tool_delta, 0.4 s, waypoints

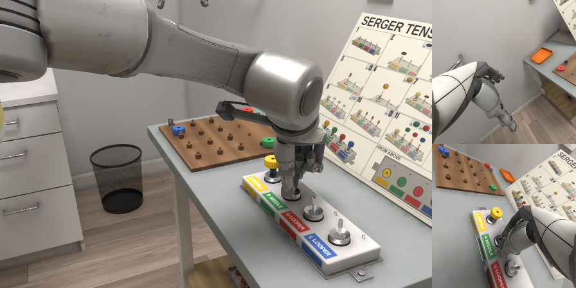R 112 363 618, 0 100 0, 44 0 90, 2, tips 17 37 122, 19 62 124, 7 48 70, -11 46 62. L -96 135 1251, 0 100 0, -97 0 -24, 104, tips 9 10 133, 25 -112 135, 6 -113 135, -11 -113 131. Base. Camera 1222, -2 41 91, 100 4 0

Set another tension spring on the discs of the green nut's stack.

R500500501500500500504t500496500i500504500m500500500r500500500 L500500500 B500500500
